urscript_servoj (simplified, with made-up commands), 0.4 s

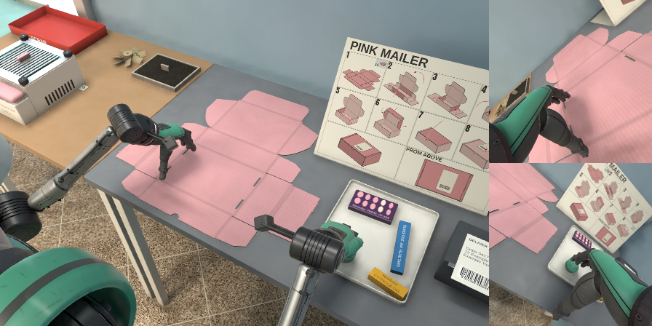R joints 5 33 21 124 38 -88 3, 453 -373 62, 0 0 -100, 100 0 0, 96, tips 15 -12 123, 21 106 124, 4 106 125, -13 107 122, -28 104 102. L joints 34 8 -29 108 1 -93 30, 539 66 43, -1 0 -100, -100 0 1, 96, tips 15 12 123, 21 -106 124, 4 -106 125, -13 -107 122, -28 -104 102. Torso joints 215. Base. Camera 30 -494 783, 57 40 -72, 53 -85 -5
right: servoj([0.0868, 0.5705, 0.3617, 2.1633, 0.6597, -1.5366, 0.0530])
right: rq_move(0)
right: set_thumb([0.015, -0.012, 0.123])
right: set_index([0.021, 0.106, 0.124])
right: set_middle([0.004, 0.106, 0.125])
right: set_ring([-0.013, 0.107, 0.122])
right: set_little([-0.028, 0.104, 0.102])
left: servoj([0.5917, 0.1334, -0.5080, 1.8766, 0.0132, -1.6297, 0.5244])
left: rq_move(0)
left: set_thumb([0.015, 0.012, 0.123])
left: set_index([0.021, -0.106, 0.124])
left: set_middle([0.004, -0.106, 0.125])
left: set_ring([-0.013, -0.107, 0.122])
left: set_little([-0.028, -0.104, 0.102])
set_torso([0.215])
set_base([0.000, 0.000, 0.0000])

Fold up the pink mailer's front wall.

right: servoj([0.0918, 0.6056, 0.3880, 2.2011, 0.7002, -1.5531, 0.0838])
left: servoj([0.6047, 0.1024, -0.4837, 1.9223, -0.0153, -1.6764, 0.4917])
set_torso([0.194])
set_base([0.000, 0.000, 0.0001])
